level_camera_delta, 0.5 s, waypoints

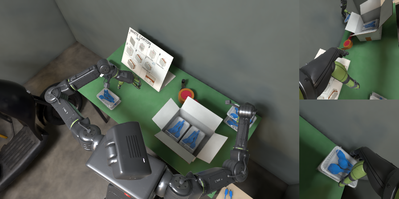R 485 1166 480, 5 99 -11, 64 5 76, 96, tips 16 -12 123, 21 103 125, 4 100 125, -13 99 122, -27 92 108. L -195 1044 629, 0 100 0, -100 0 0, 96, tips 15 15 122, 21 -106 124, 4 -109 124, -13 -110 120, -28 -107 101. Base. Camera 1311, -6 89 46, 100 7 0

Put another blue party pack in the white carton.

R493427497498469500488t499513503i500497501m500496500r500498500l499503498 L500500500500500500500t500500500i500497499m500500499r500500499l500500500 B500500500
